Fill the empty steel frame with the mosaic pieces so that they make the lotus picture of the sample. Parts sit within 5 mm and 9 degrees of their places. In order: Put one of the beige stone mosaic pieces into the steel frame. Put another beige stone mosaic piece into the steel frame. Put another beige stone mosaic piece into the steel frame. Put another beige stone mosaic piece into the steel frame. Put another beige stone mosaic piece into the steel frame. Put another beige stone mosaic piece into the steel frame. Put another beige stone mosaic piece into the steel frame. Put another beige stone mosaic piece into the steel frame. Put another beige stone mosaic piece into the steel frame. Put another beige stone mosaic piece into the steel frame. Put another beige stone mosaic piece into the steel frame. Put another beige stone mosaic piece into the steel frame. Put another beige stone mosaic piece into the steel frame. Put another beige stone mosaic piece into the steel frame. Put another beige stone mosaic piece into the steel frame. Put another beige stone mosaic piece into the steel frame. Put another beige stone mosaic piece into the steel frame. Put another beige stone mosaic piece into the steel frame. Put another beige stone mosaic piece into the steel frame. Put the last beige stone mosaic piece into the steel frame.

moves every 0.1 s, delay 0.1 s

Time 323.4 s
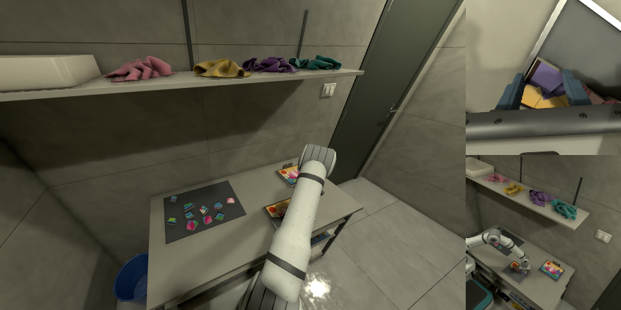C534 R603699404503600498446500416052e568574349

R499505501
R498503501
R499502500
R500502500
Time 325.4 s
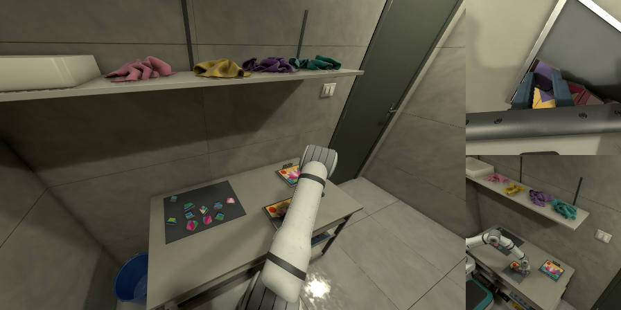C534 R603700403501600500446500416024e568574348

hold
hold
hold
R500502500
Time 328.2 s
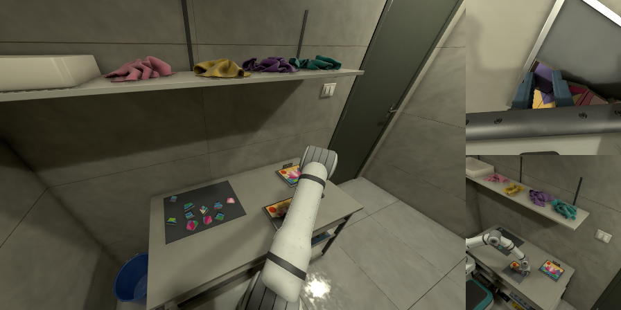C534 R603701404500600500443500418024e569575349

R501490499
R502492499
R503495498
hold
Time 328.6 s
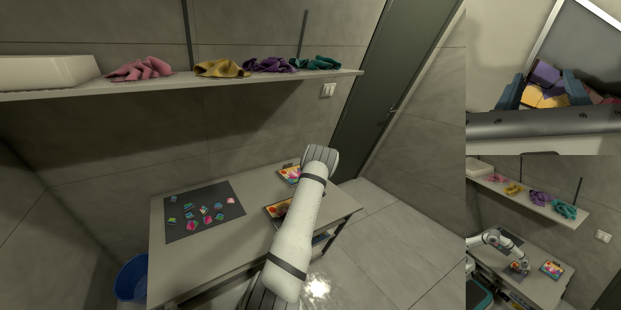C534 R604698403500600500443500418056e569573348

R501499499
hold
hold
R501499500
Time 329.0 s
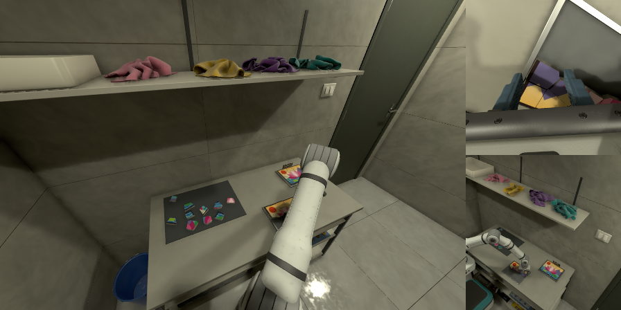C534 R604698403500600500443500418056e569573347

R500497500500500500497
R498495500
R494494500
R481494499500501500500
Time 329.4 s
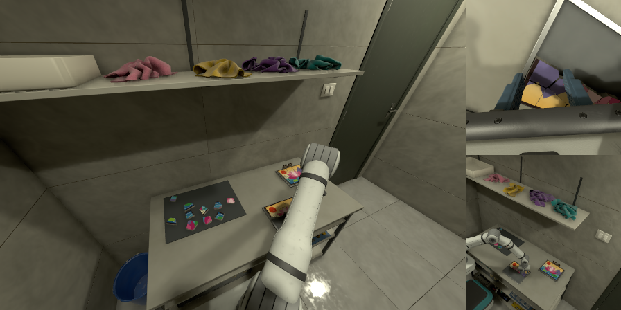C534 R604696403500600500443500418053e569572347

R466496498500502500500
R450498498500502500500
R441500498500503500500
R436500497500504500500
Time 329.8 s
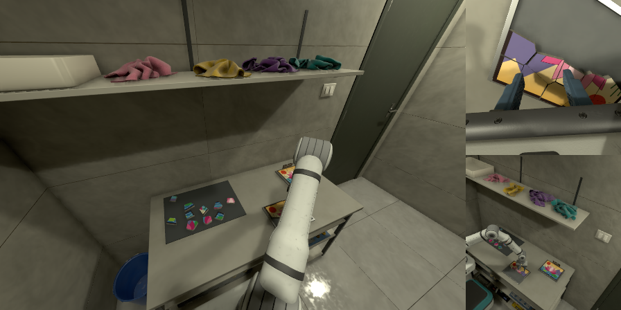C534 R587695402500600500441500420053e561566347

R436500497500503500500
R436500497500503501500
R436500497500503501500
R436500497500504500500
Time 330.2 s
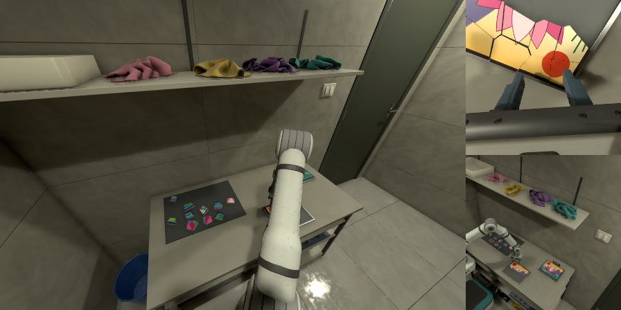C534 R560695401500600500436500423053e546560349

R437500496500504500500
R437500497500503501500
R437499497500503501500
R436500497500503501500
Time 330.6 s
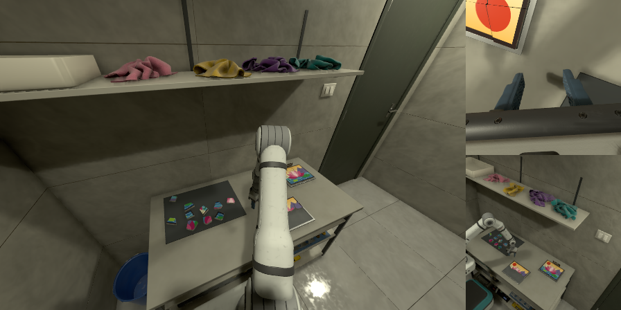C534 R533695400500600500432500426053e530557350

R436500497500503501500
R436500497500503501500
R436500497500504500500
R436500497500504500500
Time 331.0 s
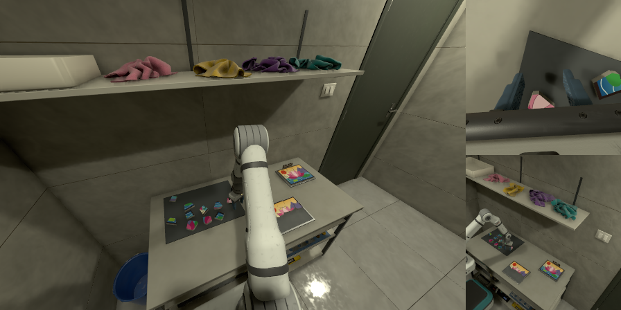C534 R505695399500600500429500430053e514557350

R437500497500503501500
R437500496500503501500
R437500497500503501500
R441500497500503500500
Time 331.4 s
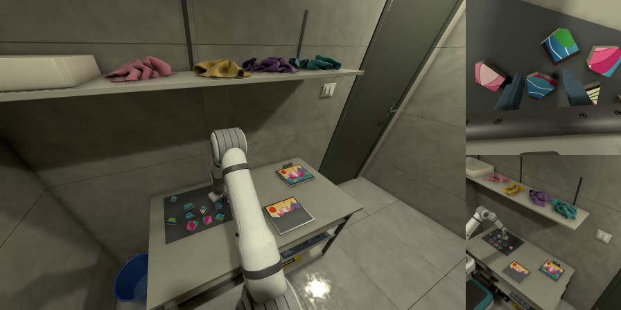C534 R478695397500600500425500434053e497559348

R449500497500503500500
R465500498
R481500500500501501500
R493501500
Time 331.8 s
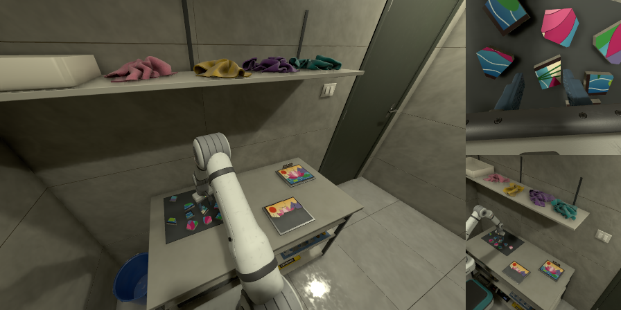C534 R460695397501600500423501436053e485562346

hold
hold
hold
hold
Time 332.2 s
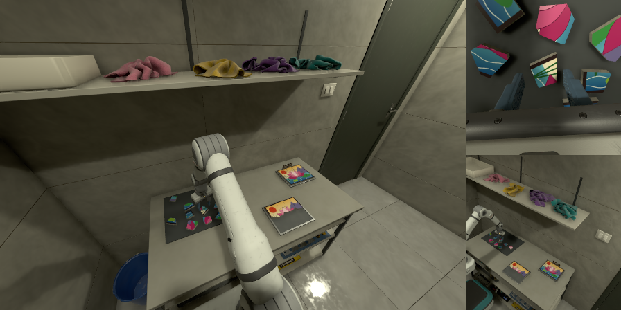C534 R458696397500600500423500436053e484563346

R500503500
R500507499
R500512499500501500500
R500515500
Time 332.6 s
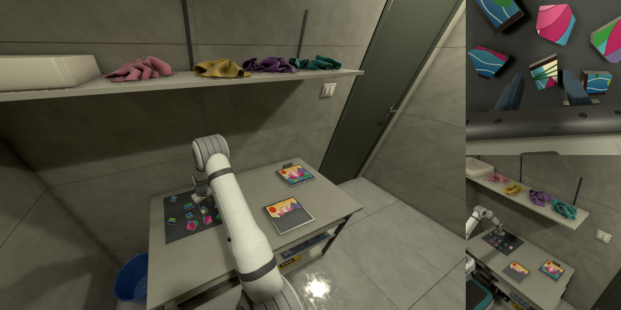C534 R458698396500600500423500437053e484564346

R500514500
R501510500
R501505500
R500502500
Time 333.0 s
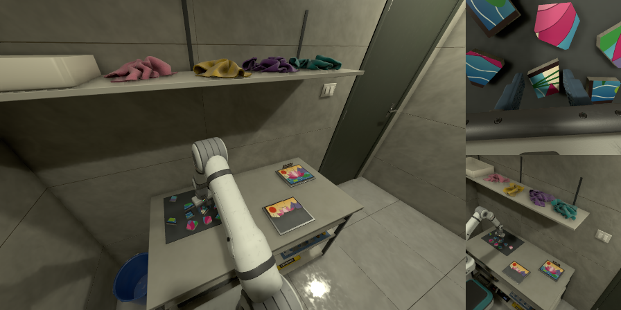C534 R459703396500600500422500437053e483567348

hold
R500500500500500500486
hold
hold
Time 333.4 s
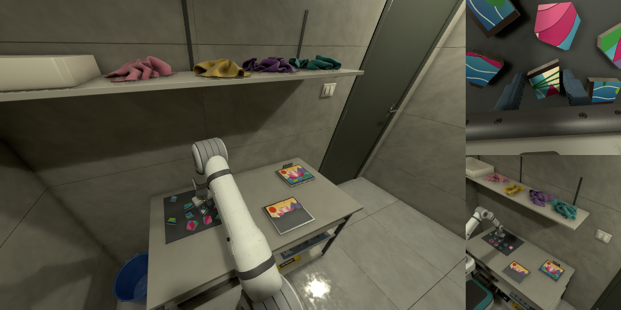C534 R459703397500600500422500437053e483568349

hold
hold
hold
hold
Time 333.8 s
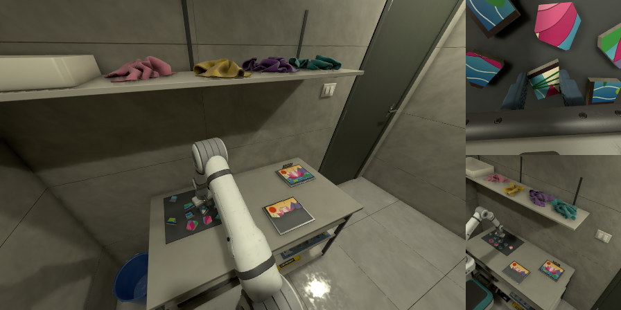C534 R459703397500600500422500437042e483568349

R500500500500500500495
hold
hold
R500496500
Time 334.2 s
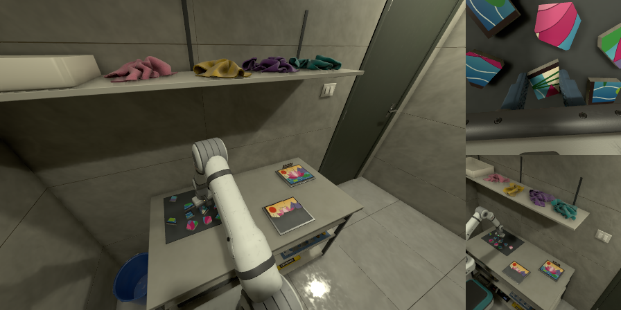C534 R459703397500600500422500437042e483568349

R501492499
R506485498500504500500
R514480497500509500500
R530482495500518500500
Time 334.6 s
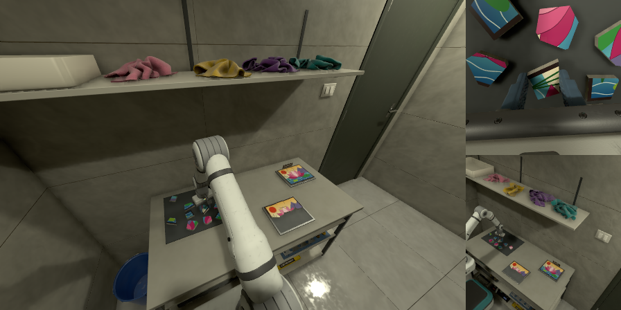C534 R460699396500600500420500440042e484565347

R545489492500527500500
R555495490500533500500
R559498490500536500500
R560499490500537500500
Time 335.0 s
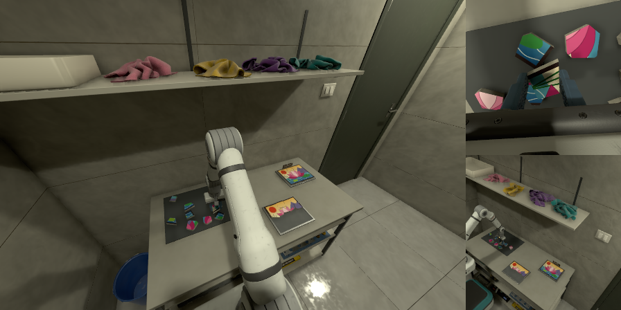C534 R480695393500600500403500477042e494557346

R560500489499537500500
R560500489499537500500
R561500489500537499500
R561500490500537499500
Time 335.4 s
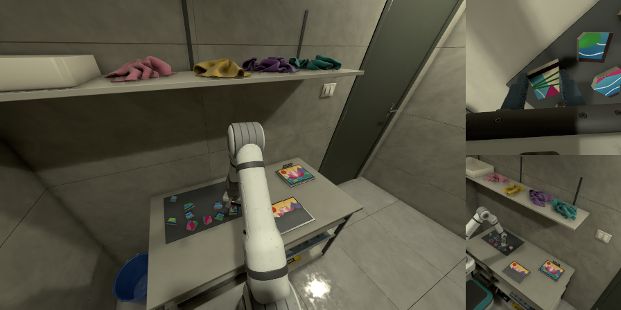C534 R505695388499600500405499532042e510553346

R560500489500536499500
R560500489500536500500
R560500489500537500500
R560501490500537499500
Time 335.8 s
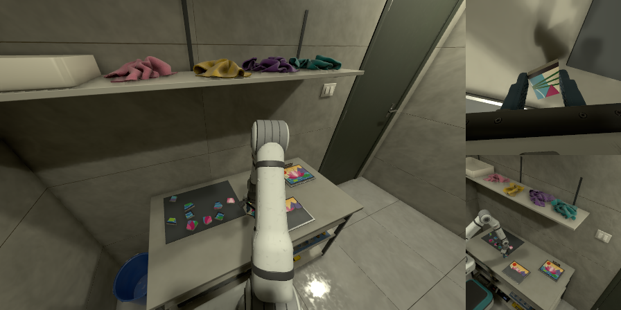C534 R531695383499600500436499577042e526551345

R559502490500536499500
R556506490500534499500
R550508492500530500500
R534507495500520500500
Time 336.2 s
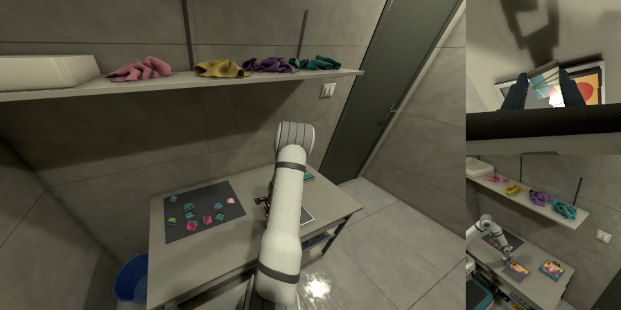C534 R555697379500600500483500599042e542552343

R518505497500511499500
R506502499
hold
hold
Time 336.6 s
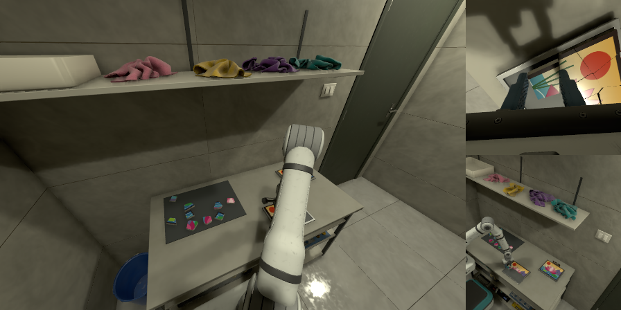C534 R563699378500600500498500600042e549554343

hold
R500500500
R500501500
R500503501
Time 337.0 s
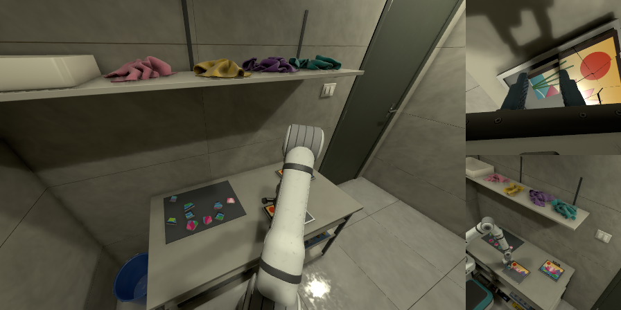C534 R563699378500600500498500600042e549554343

R500505501
R500506500
R499505500
hold
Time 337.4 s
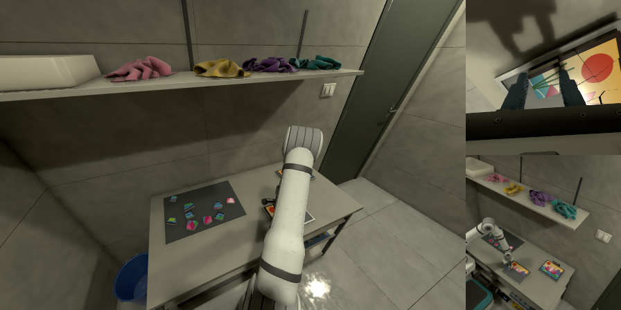C534 R563701378500600500498500600042e549555344

R500501501
hold
R500501500500501500510
R500501500500501500507
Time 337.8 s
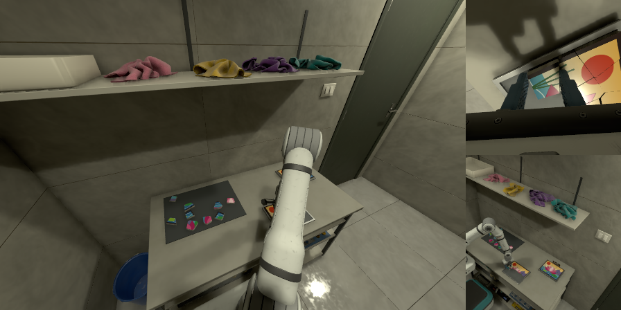C534 R562702378500600500498500600042e549556345

hold
hold
hold
hold
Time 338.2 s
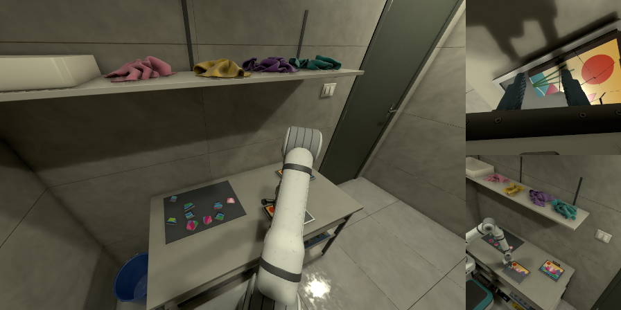C534 R562702378500600500499500600049e550556345

R500497500
R497494500
R488487500500499500500
R476483500500498500500
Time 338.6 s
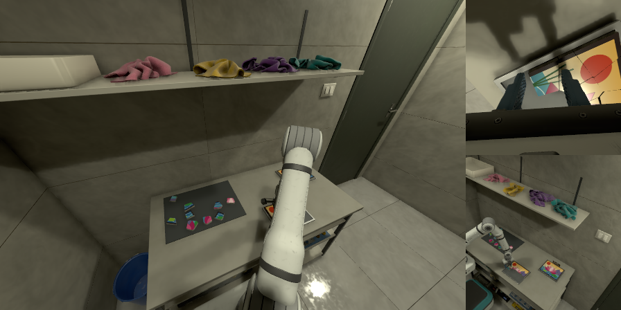C534 R561700378500600500499500600049e549555344

R460486500500497500500
R447491500500497500508
R440496501500496500500
R439499501500496501500
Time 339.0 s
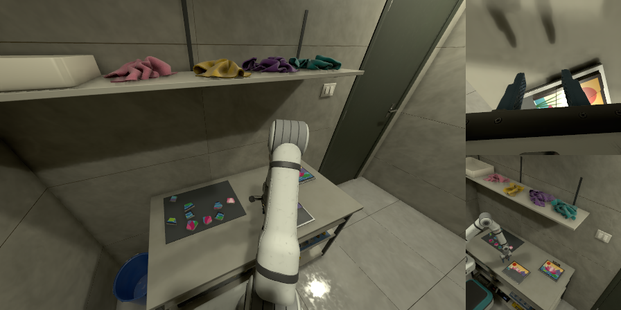C534 R543695378501600500494500600052e538550342

R438500501499496501500
R438500502500496501500
R438500502500496500500
R438500501500497500500
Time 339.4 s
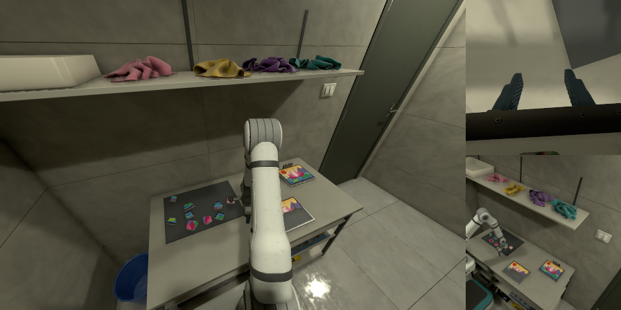C534 R517695379500600500488500599057e521549344

R438500501500497501500
R438500500500496501500
R438500501500496501500
R438500501500496501500
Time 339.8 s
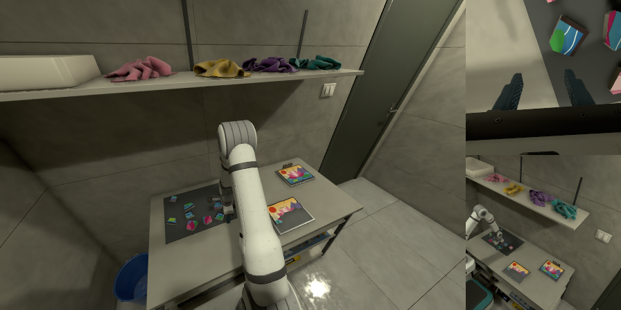C534 R490695379501600500483500599057e503551342

R443500501500497501500
R450501501500497501500
R466501501
R481500501500499500500
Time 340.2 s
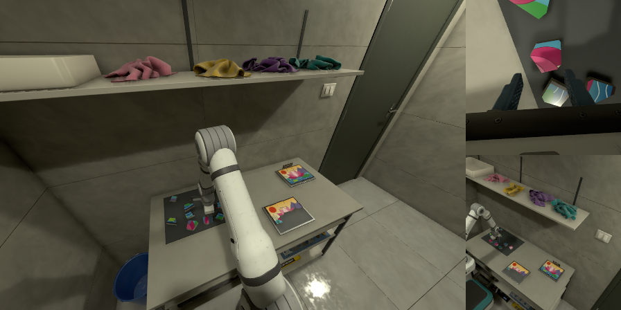C534 R468695380500600500478500598057e489554340

R493499500
hold
hold
hold
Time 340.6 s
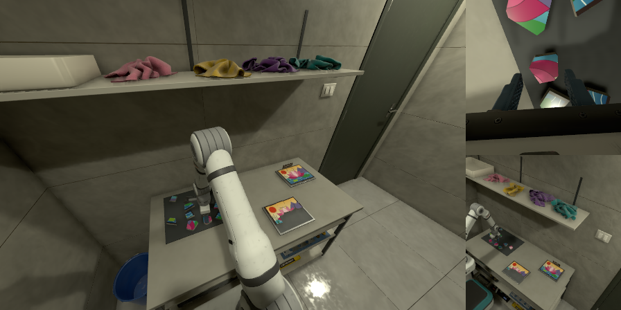C534 R465695380500600500478500598057e486555339

hold
R500504500
R500508500
R500513500
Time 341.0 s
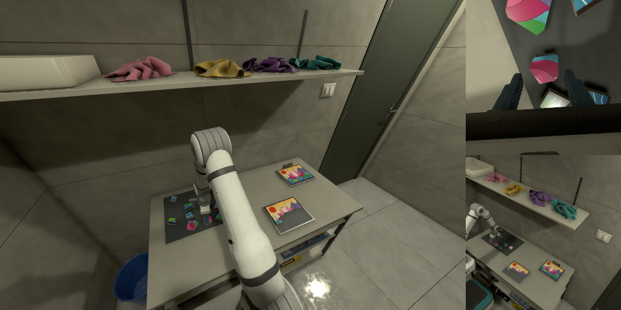C534 R465696380500600500478500598057e486555340

R500515500
R500514500
R500510500
R500505500
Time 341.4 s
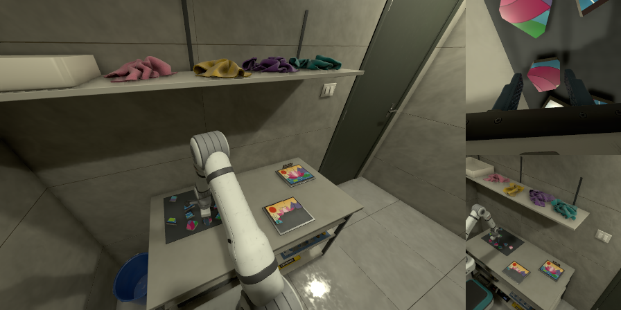C534 R465702380500600500478500598057e484559343

R500502500
hold
R500500500500500501485
hold
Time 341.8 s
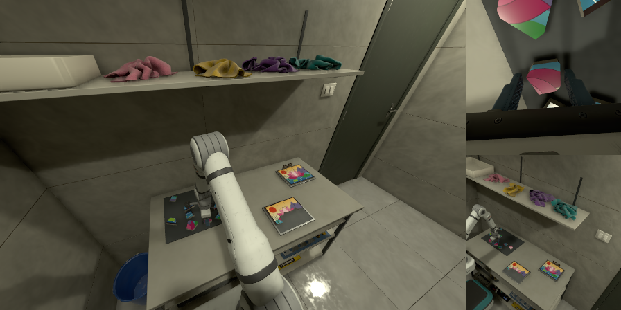C534 R465703380500600500478500598057e484560343

hold
hold
hold
hold
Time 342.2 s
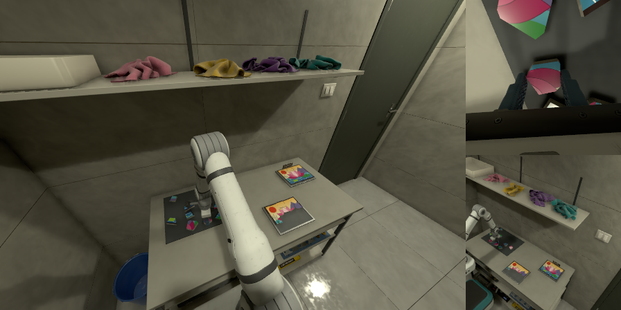C534 R465703380500600500478500598046e484560344

R500497500500500500495
R502492500
R507485500500497500500
R515480500500494500500
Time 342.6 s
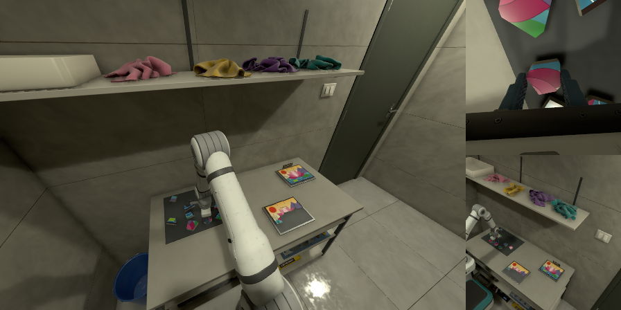C534 R465701380500600500477500597046e485559343

R532483500500487500500
R548489500500480500500
R559495501500476499500
R563498501500474499500
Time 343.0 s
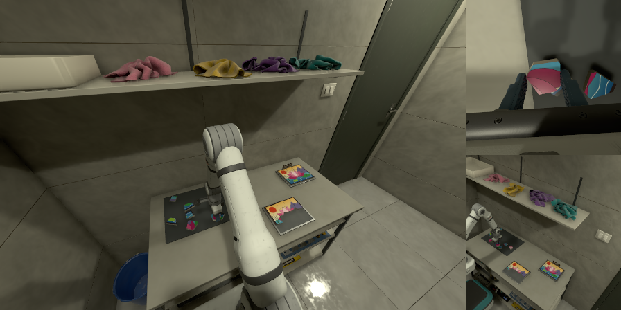C534 R480695380499600500456500590046e494553341

R565500501500473499500
R566500501500472500500
R565500501500472500500
R565500500500473499500
